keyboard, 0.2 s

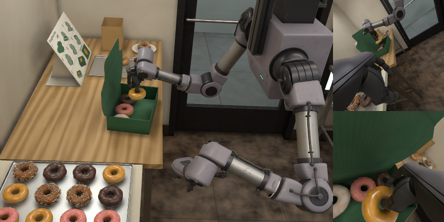R -103 957 1544, 7 99 -12, -50 14 86, 15, tips 15 25 124, 22 67 126, 5 44 66, -12 41 59, -27 39 53. L 117 918 912, -5 98 17, 27 17 -95, 30, tips 15 -16 124, 23 -77 126, 5 -44 74, -11 -40 66, -27 -37 60. Base. Camera 1922, 3 57 82, 100 -5 0

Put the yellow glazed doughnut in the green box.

R> x15 L> x1 B -18 33 2.4
